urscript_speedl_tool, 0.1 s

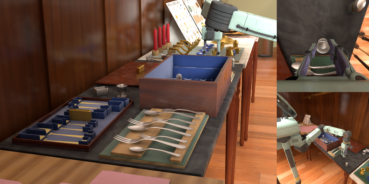R 322 364 1751, 0 100 0, 95 0 -32, 38. Base. Camera 1197, -1 28 96, 100 2 0

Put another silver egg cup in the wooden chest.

speedl(in_tool([-0.019, -0.012, -0.176, 0.00, 0.00, 0.00]), a=5)
rq_move(184)
set_base([0.000, 0.000, 0.00])
